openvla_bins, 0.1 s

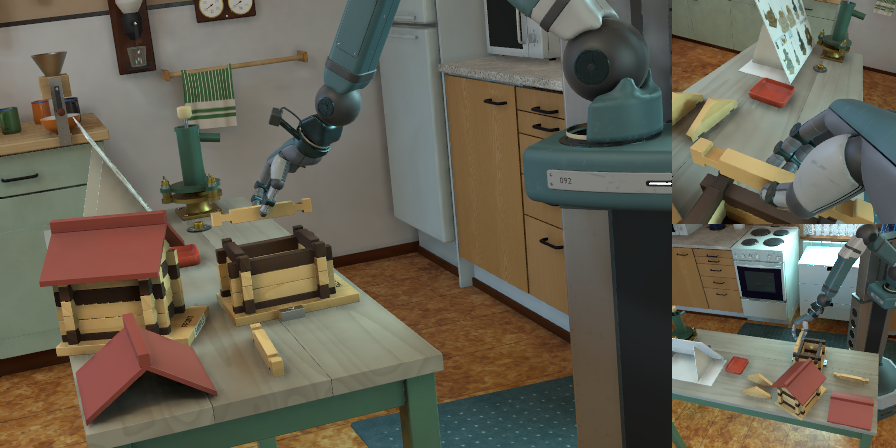R -126 -29 1778, -41 91 1, -29 -14 95, 11, tips 14 33 124, 24 60 125, 6 60 125. Base. Camera 550, -11 -96 -24

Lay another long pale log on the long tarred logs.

129 129 128 128 128 128 0 128 128 128 128 128 128 128 128 128 128 128 128
